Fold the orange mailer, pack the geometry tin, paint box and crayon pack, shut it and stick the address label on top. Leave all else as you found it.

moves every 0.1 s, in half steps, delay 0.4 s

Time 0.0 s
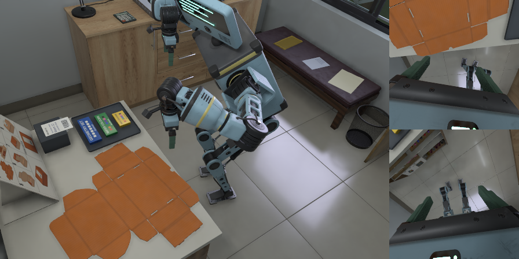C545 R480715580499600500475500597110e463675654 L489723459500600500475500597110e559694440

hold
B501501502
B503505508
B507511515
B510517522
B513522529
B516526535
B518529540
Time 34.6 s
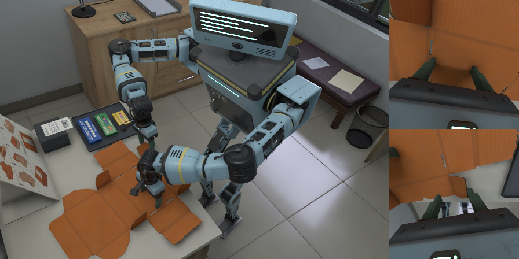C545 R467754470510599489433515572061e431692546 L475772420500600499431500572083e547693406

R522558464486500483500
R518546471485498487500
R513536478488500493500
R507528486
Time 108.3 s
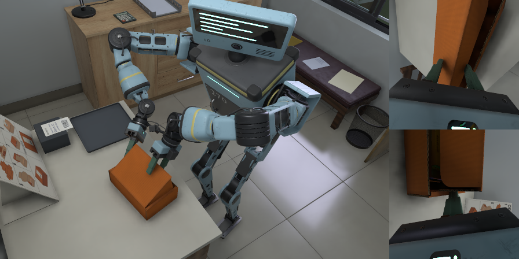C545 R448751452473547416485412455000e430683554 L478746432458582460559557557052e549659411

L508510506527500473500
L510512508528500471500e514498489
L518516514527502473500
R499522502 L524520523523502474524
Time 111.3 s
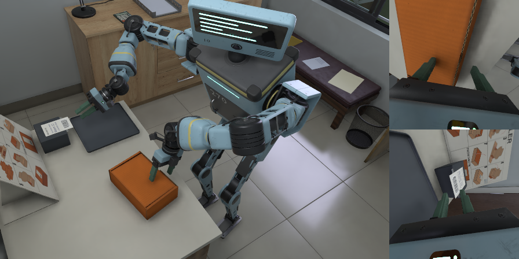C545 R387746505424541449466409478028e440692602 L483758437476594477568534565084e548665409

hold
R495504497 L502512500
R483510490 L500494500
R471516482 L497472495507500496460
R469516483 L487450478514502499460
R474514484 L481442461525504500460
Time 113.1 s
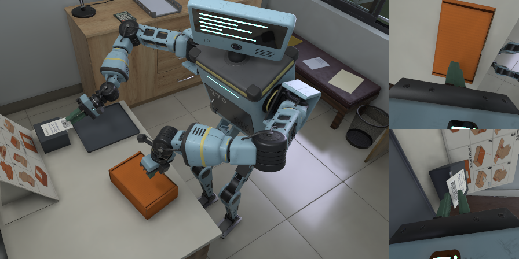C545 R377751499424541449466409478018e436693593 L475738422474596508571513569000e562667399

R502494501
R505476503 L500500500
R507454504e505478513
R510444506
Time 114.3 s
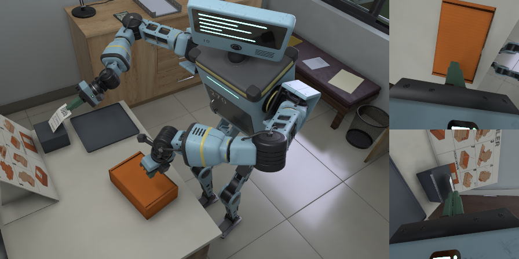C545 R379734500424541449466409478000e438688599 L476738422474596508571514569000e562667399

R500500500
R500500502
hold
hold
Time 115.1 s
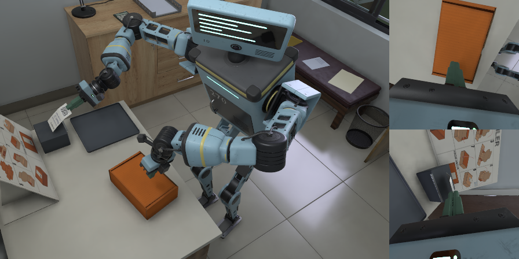C545 R379734500424541449466409478000e438688600 L476738422474596508571514569000e562667399

R592504462500488500500e492496483
R597504459500488500500
R597502459500488500500
R596504453500486500500
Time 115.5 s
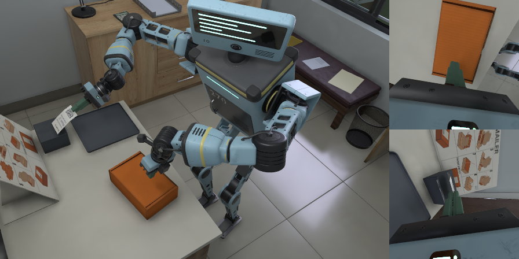C545 R390734496427541445467409476000e438688599 L476738422474596508571514569000e562667399

R590502448500488500500e478496440
R585502443
R581502436
R579504432502500500500e479504384
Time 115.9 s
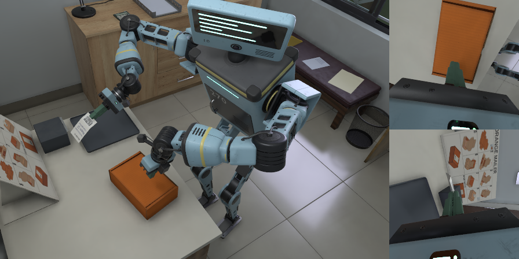C545 R412735486432541439470409473000e435688592 L476738422474596508571514569000e562667399

R576500431e488500378
R576500431e497502375
R576502431e508508377
R576500429e517512381
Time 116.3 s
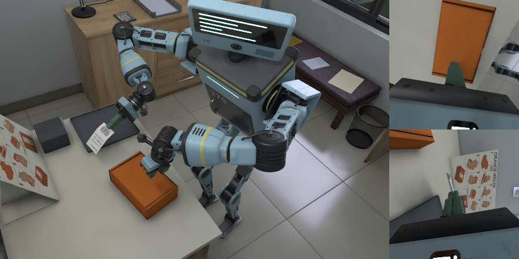C545 R430735473434541437470409472000e430688571 L476738422474596508571514569000e562667399

R576502429e526516385
R576502431e535518389
R574502431e540514398
R568504439e541512412
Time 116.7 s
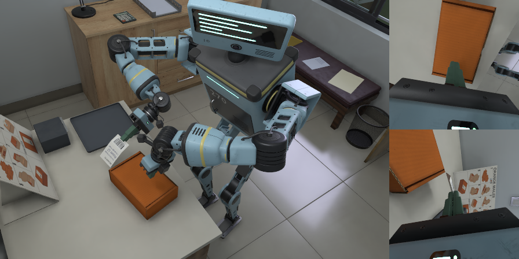C545 R447735457434541437470409472000e431689543 L476738422474596508571514569000e562667399

R556512450 L496502501
R537528473 L475512508
R519544495 L448522516
R508546506 L427532523
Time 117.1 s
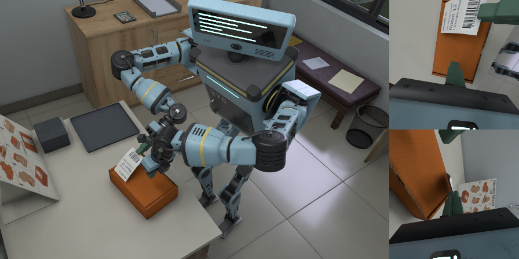C545 R464736442434541437470409472000e440693521 L476738422474596508571514569000e562667399

R506542509 L422538527e424534545
R508536508 L443542520e443532536
R508530506 L469542509e472528519
R505518503 L488534501e487522507
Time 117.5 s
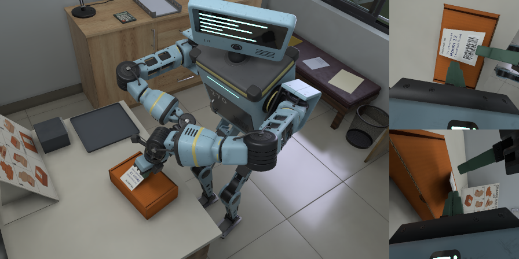C545 R469744439434541437470409472000e444699515 L466742425474596508571513569000e553672403

L498526499e494516501
L500522500e496510501
L500522500
L500516500
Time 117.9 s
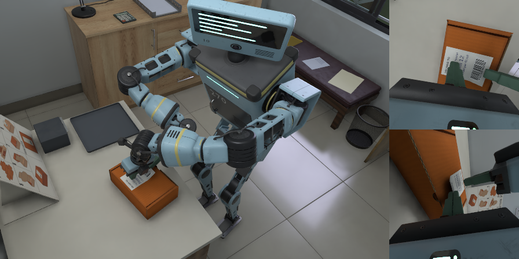C545 R471750441434541437470409472000e445703515 L457751428474596508571513569000e544678409

hold
hold
R500496500502498500512 L500514500
R500490500502498500516
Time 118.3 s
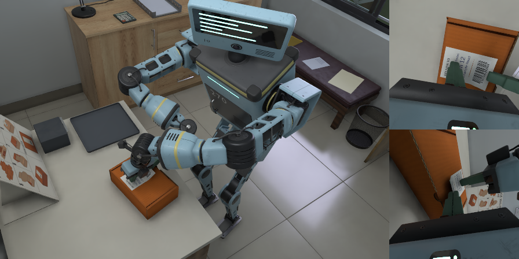C545 R471750441434540437470409472000e445703515 L457753428473596508571514569000e544679409

L500512500
R505496505
R516488515e503492495
R522482526e504490493
R512480534501500498500
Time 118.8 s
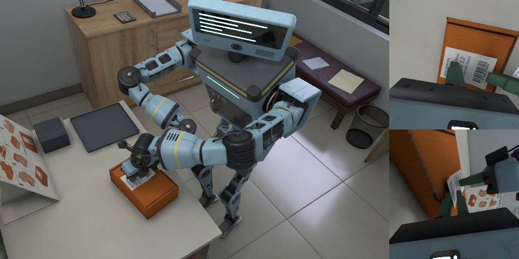C545 R470749440434541437471409472016e445703515 L457753428474596508571514569000e544679409

R496478542505502495500
R469474551508502492500
R448474558511500487540 L500510500
R433478555513500485540e450456600 L500500500
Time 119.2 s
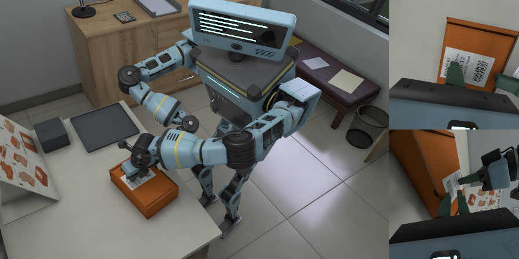C545 R474746445435541437470409471016e444701515 L457753428473596508571514569000e544679409

R425482549515500486540 L503490503
R420486544513500487500 L521484520
R417488542513500487500 L539486534
R419490540513500487500e487472604 L534500531
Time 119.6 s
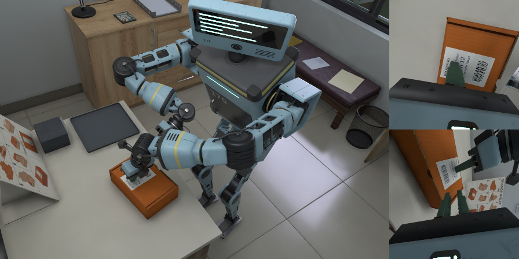C545 R466741456438550440463414465027e435694531 L457753428474596508571514569000e544679409

R420490537513500487500e495472594 L519516518
R429492531509500488500e501478576 L506522507
R444494525508500490500 L502522501
R470496513 L502514500
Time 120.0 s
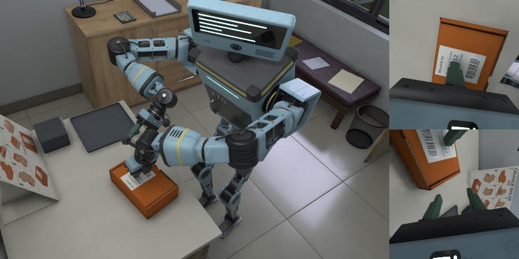C545 R448738466444563446455422456060e429687556 L462751433474596508571514569000e547675406

L502512500e497500503
L500500500
L505488503
L521482520
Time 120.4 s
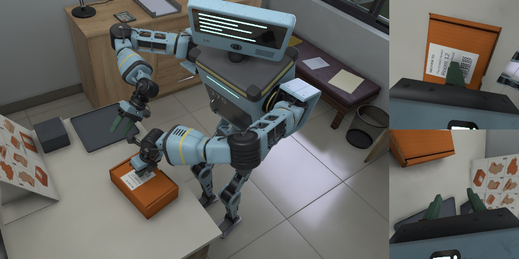C545 R434736472449571451449429451060e430684568 L464754434473596507571514569000e547676406

L537484536
L534500531e508480498
L519516518
L508522508
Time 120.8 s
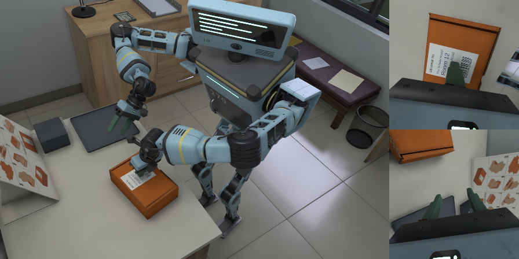C545 R434736472449571451449430451060e430684568 L465752435474596508571514569000e548674406

L500520502
L500514500
L500508500
R498502500 L501484498
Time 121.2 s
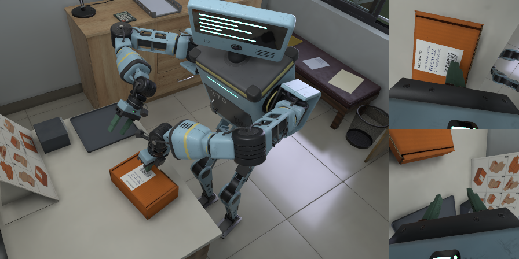C545 R434736472449571451449429451060e430684568 L471753441474596508571514569000e550672406

L504458493500500500540
L520434473500500500540
L538430454500500500540e558460474
L548434441500500500540e571464469
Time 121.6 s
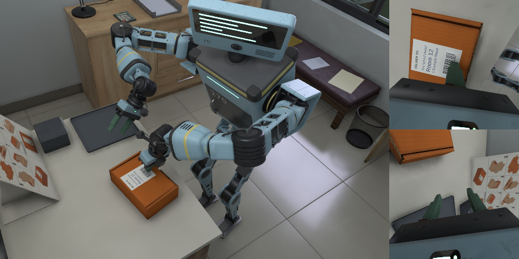C545 R434736472449571451449429451060e430684568 L471754441474596508571514569000e550672405

L547438439500500500540e569474471
L541448447501500498530e562480477
L532460460
L517478477
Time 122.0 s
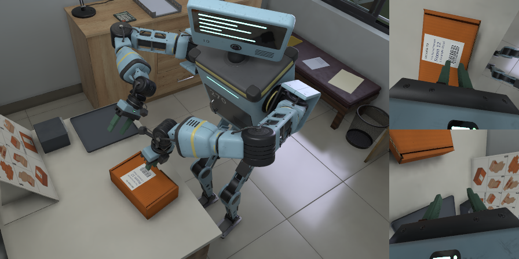C545 R434736472449571451449429451060e430684568 L477740434473596507571514569033e562664400

L506494492
L500500500
hold
hold
